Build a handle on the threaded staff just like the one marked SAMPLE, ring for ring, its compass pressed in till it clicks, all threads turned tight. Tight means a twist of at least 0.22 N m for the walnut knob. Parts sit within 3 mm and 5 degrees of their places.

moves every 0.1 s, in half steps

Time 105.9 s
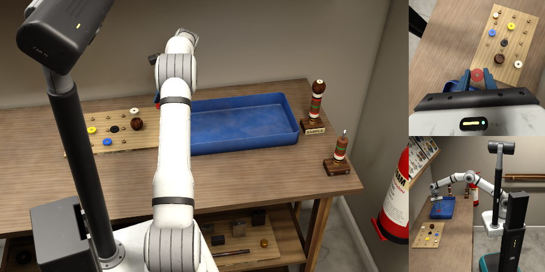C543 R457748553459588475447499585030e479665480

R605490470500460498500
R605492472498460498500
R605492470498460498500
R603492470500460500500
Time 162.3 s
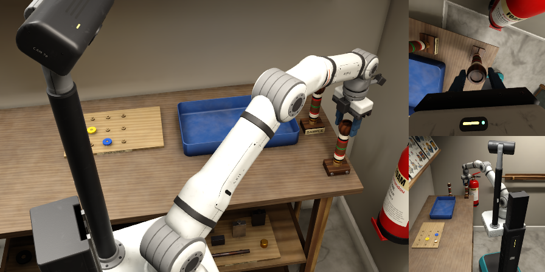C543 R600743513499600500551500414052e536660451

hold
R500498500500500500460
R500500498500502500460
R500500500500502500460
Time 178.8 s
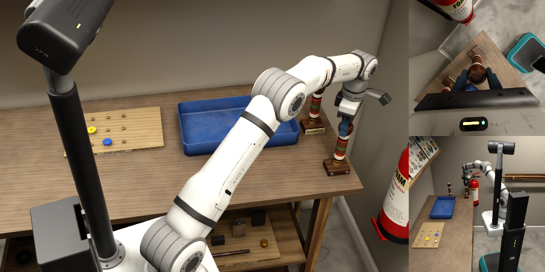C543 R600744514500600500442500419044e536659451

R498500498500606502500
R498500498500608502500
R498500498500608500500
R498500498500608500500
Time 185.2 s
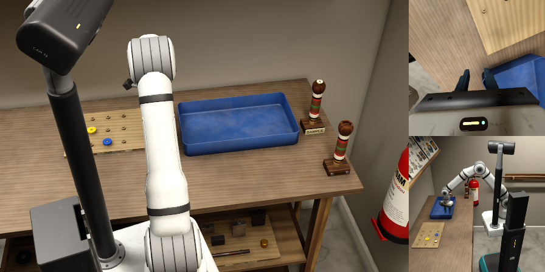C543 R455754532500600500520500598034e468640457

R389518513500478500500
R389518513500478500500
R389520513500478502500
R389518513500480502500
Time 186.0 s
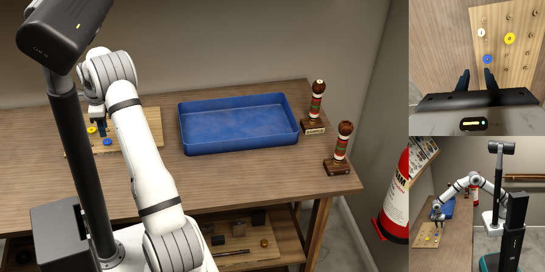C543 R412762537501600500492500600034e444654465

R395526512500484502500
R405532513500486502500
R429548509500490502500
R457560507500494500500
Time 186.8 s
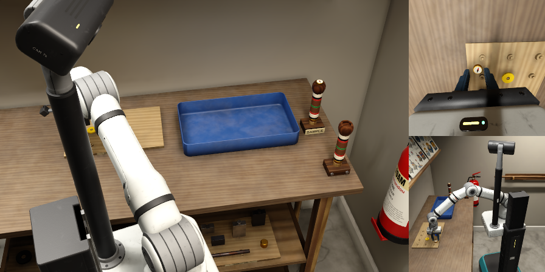C543 R390778540501600500481500598034e431672471

hold
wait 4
R500508502
R500516502500500502500
R500520502
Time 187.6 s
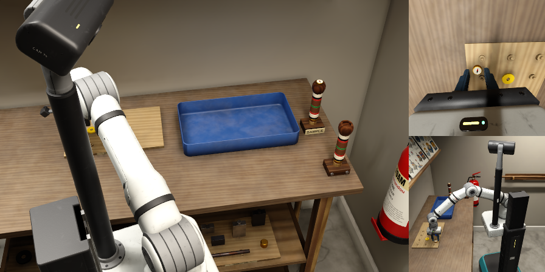C543 R390779540500600500481500598034e431673471

R502518502
R500512500
R500504500
hold
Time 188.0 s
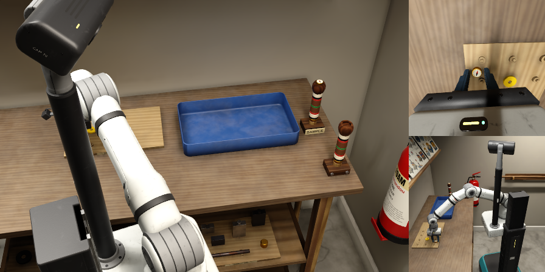C543 R390782540500600500481500598034e430675472

R500498500500500500466
R500500500
hold
hold
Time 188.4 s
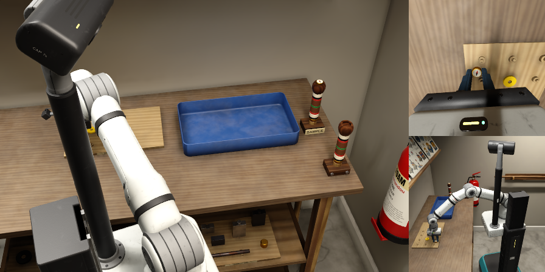C543 R390782540500600500481500598022e430675472

hold
hold
R500486500
R502468500
R502442500500502500500
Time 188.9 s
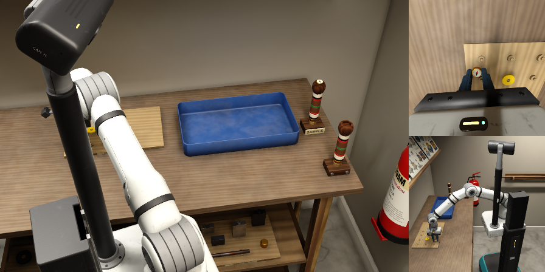C543 R390779540500600500481500598022e431673471

R506424499500504500500
R516412498500508500500
R534412495500510500500
R557420491500512500500
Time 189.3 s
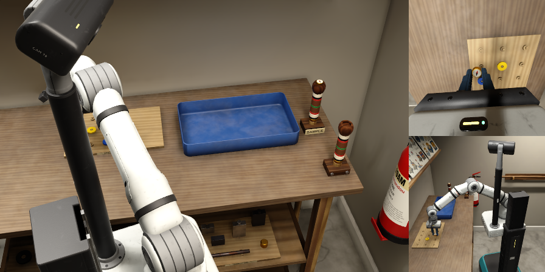C543 R393762540499600500486500599022e435663467

R577434490500514500500
R594456490500516498500
R605472488500516498500
R611482487498518500500
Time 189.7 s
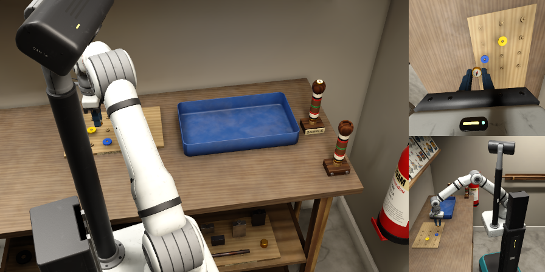C543 R411752538500600501497499600022e446650462

R613484485498518500500
R611486487500518498500
R611488487500520498500
R611486487500520500500
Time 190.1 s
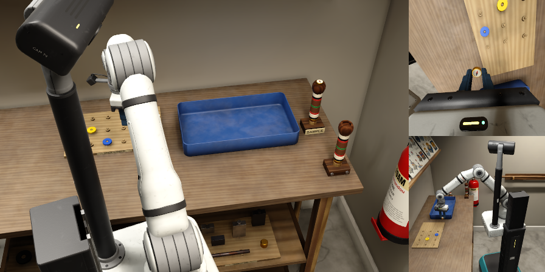C543 R435749535500600500511500599022e458643458

R613486485500522500500
R613486485500522498500
R613486485500522498500
R611486487500522498500
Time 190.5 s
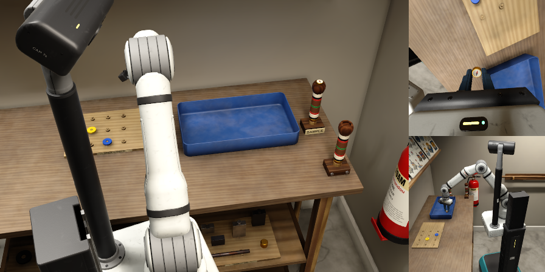C543 R458746531499600500526500597022e469637453

R611488487500522500500
R611488487500522500500
R613486487500522498500
R613486485500522498500
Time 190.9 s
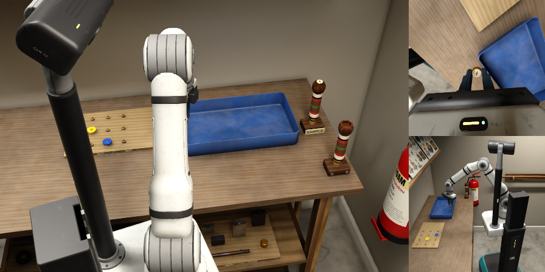C543 R481744529499600501541500591022e479634450

R611486485500522500500
R611486487500524500500
R613486487500524498500
R613486487500522498500
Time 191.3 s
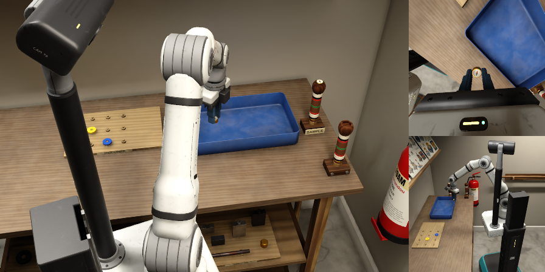C543 R505741526499600501556500583022e488633447

R611486485500522498500
R611486485498522500500
R611486485500522500500
R613488487500520500500
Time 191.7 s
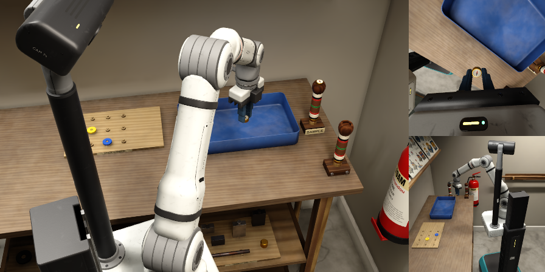C543 R528738523499600500568500573022e498635446

R611488485500520498500
R611486487500520498500
R611486487500520498500
R613486485500518500500
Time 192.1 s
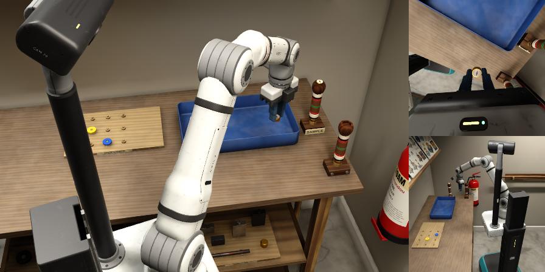C543 R548736520499600501577500564022e508638447

R611488485500518500500
R611486485500518498500
R611486485500516498500
R611486485500514498500
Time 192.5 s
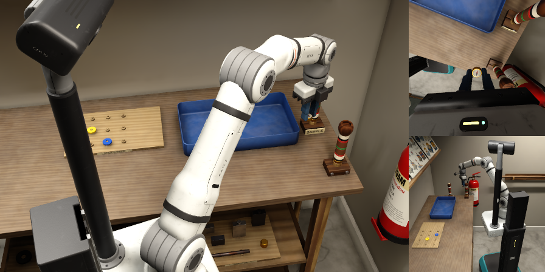C543 R575733517500600500585500552022e519644448

R611488487500514500500
R603492488500512500500
R589498488500510500500
R561508491
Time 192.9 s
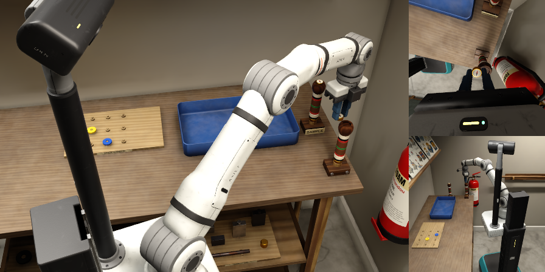C543 R596731514499600500590501544022e532654449

R534516495
R514514498
hold
hold
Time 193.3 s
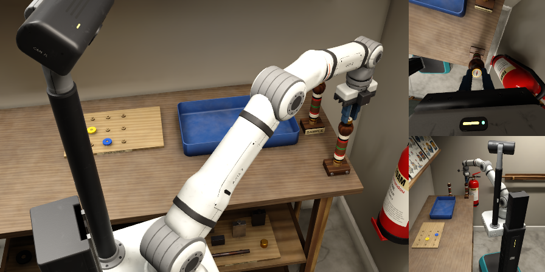C543 R601733513499600500590500544022e535657450

hold
hold
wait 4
R498506502498500498500
R496514503497500496500
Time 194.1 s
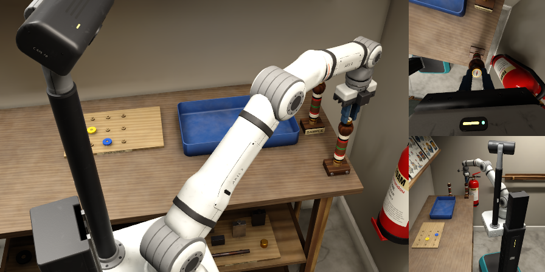C543 R601734513500600500590500544022e535658450

R496518503
R500516500
R502514500
R500514500
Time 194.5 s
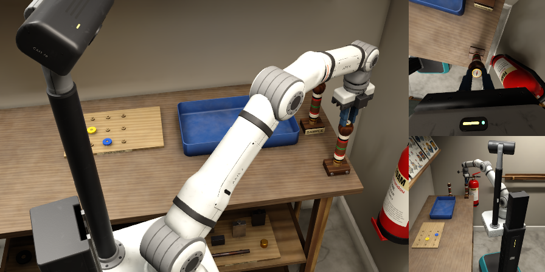C543 R601737514501600499590499544022e535658451

R500512500
R500516500
R500516500
R500514500
R500508500
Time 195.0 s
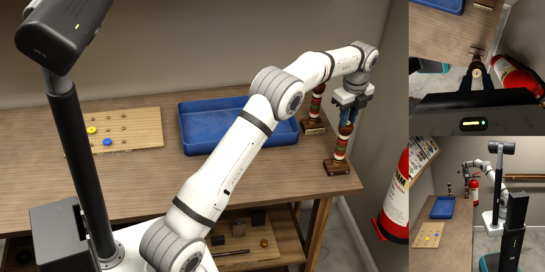C543 R600737514502600499590499544022e535658451

R500502500
R500498500
R500494500
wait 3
R500494500500500500512
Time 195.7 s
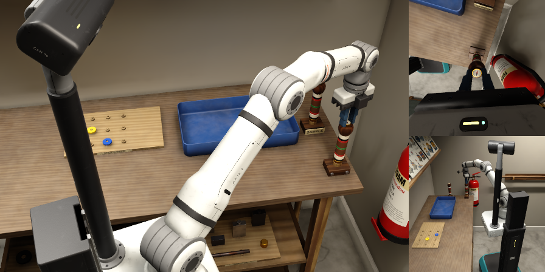C543 R600737514501600499590500544022e535658451

hold
hold
hold
hold
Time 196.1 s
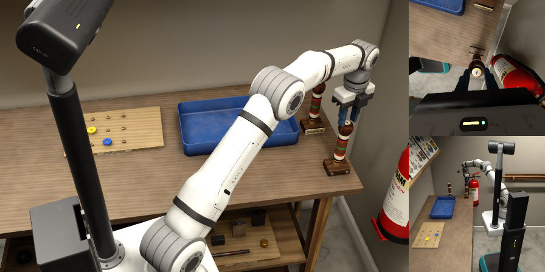C543 R601736514501600499590499544034e534658451

hold
hold
hold
R500488500500500500526
R498474500
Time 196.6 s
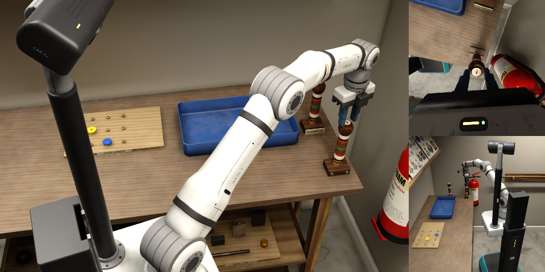C543 R601735514501600499590500544034e534658451

R496454501
R490440502
R475434506
R455436511
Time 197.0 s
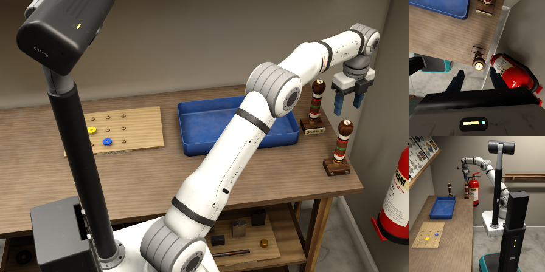C543 R597723515501600499590499544060e532655450

R433450514
R424464518
R426474517
R434478516
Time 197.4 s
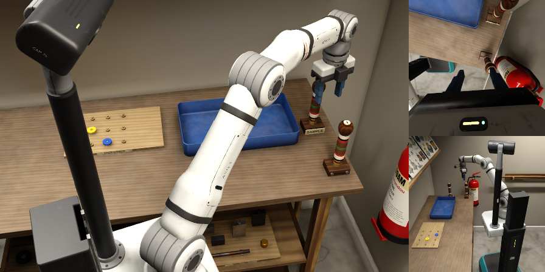C543 R582716518501600499590499544060e523647448

R449484512
R467490507
R484496502
hold
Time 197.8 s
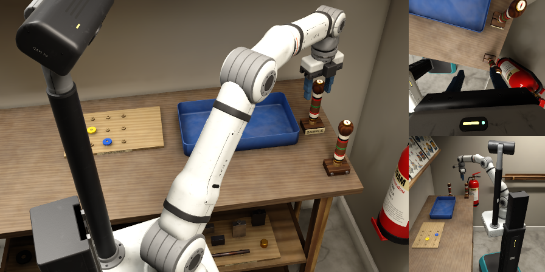C543 R576714520501600499590499544060e518643447

R500500500
hold
hold
hold
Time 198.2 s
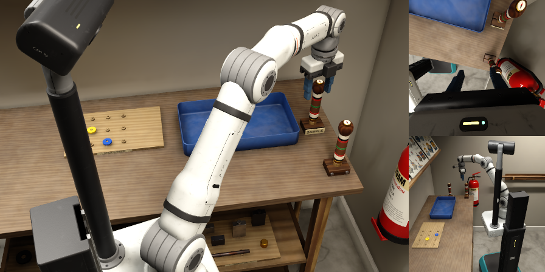C543 R576714520501600499590500544060e518643447

hold
hold
hold
hold
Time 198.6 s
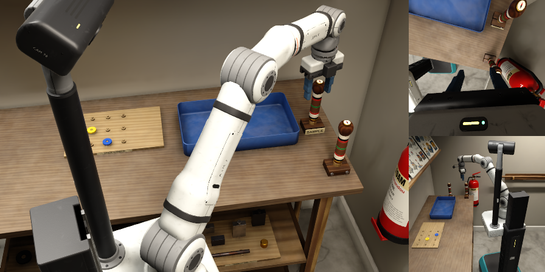C543 R576714520501600499590500544060e518643447

done
